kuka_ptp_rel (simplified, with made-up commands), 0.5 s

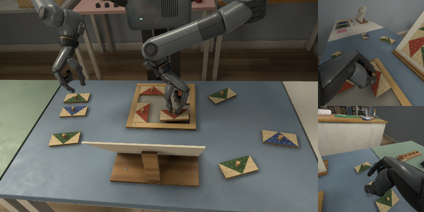R joints 115 119 -121 135 -120 56 -71, 465 -305 131, 30 36 -88, 63 -77 -10, 15, tips 17 24 124, 25 68 125, 6 44 74, -13 40 66. L joints 84 38 -86 102 -126 100 -8, 525 42 41, 46 -17 -87, -20 -98 9, 1, tips 17 -32 123, 24 -56 125, 6 -44 68, -13 -41 60. Torso joints 625. Camera 1103 20 620, -72 -4 -69, 1 100 -7

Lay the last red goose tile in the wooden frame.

R: PTP_REL {A1 -0.06, A2 0.12, A3 -0.05, A4 -0.11, A5 0.04, A6 -0.17, A7 -0.19}
R: GRIP(15.0)
L: PTP_REL {A1 -1.36, A2 2.11, A3 0.15, A4 0.34, A5 0.18, A6 -4.73, A7 -3.40}
L: GRIP(0.0)
